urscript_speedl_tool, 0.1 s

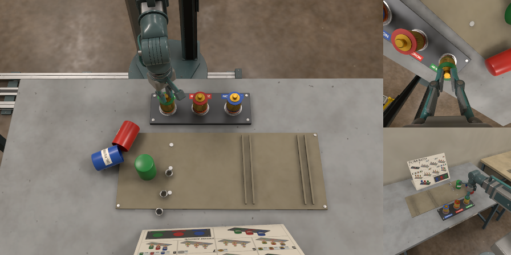R -102 1066 607, 4 100 -2, -77 2 -64, 15. Base. Camera 1167, -2 91 42, 100 2 0

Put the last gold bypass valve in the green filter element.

speedl(in_tool([0.000, 0.002, 0.019, 0.00, 0.00, 0.00]), a=5)
rq_move(226)
set_base([0.000, 0.000, 0.00])
